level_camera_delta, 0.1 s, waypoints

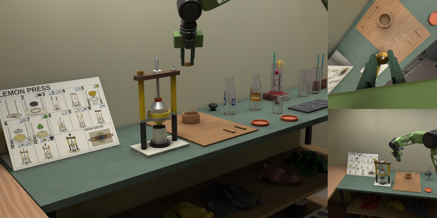R 87 237 1585, -2 94 34, 100 0 6, 26. Base. Camera 536, -1 25 97, 100 3 0

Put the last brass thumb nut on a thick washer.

R462466442500480500490 B500500500
